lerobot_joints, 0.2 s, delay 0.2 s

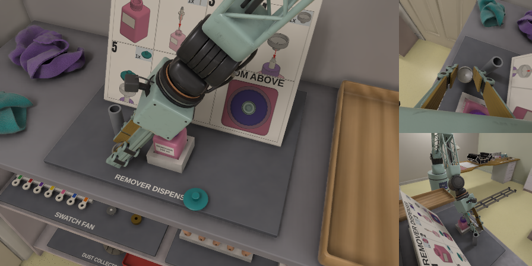R joints 14 52 95 83 15 74, 1030 -158 66, 56 13 -82, 23 -97 0, 49. Torso joints 227. Camera 719 225 668, 20 -61 -76, -95 -32 1
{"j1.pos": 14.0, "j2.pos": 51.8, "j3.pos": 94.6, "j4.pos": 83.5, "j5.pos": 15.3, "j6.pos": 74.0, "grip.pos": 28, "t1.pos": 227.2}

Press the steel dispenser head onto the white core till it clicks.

{"j1.pos": 16.5, "j2.pos": 44.7, "j3.pos": 97.3, "j4.pos": 67.7, "j5.pos": 19.2, "j6.pos": 85.9, "grip.pos": 23, "t1.pos": 227.3}
